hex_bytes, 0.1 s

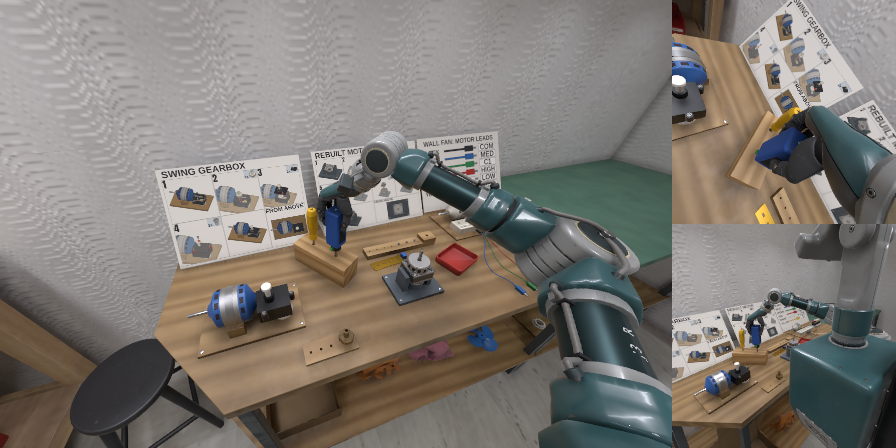R -4 336 462, 0 100 0, -81 0 59, 36, tips 16 21 124, 20 72 125, 4 72 125, -13 69 122, -27 67 109. Base. Head -9 36. Camera 1362, 0 59 81, 100 0 0

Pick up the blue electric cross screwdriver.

7FC8027A8800800800C78800800800800800800800800800800800800800800800800800800800800
